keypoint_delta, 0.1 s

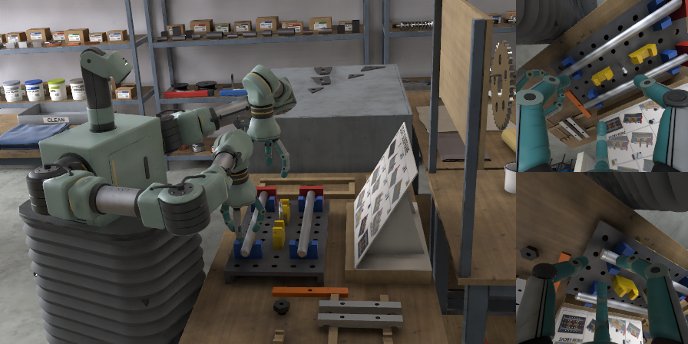R -86 718 1481, 2 99 12, 16 -12 98, 48, tips 0 -32 146, 28 16 147, -27 16 147. L -18 606 1622, 0 100 0, 15 0 99, 103, tips 0 60 147, 52 -30 146, -51 -30 147. Base. Camera 867, -2 35 94, 100 7 0

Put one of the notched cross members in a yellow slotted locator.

R501487500498501496499500505t500500500i501500500m500500499 L500500500501500505500500496t500500500i500500500m500499500 B500500500
